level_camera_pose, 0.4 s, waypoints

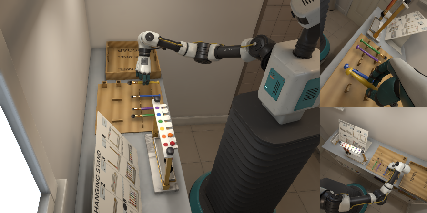R -26 921 1189, -4 100 -2, 3 -2 -100, 9, tips 15 34 124, 24 57 125, 6 57 126, -10 40 59, -21 39 53. Base. Camera 1016, 4 68 73, 100 -6 0
R493730547496600498503498400009t500500500i500500500m500500500r500500500l500500500 B500500500

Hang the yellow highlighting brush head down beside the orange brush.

R488725540505599486454489412000t501511496i499495498m500495497r499502498l500501498
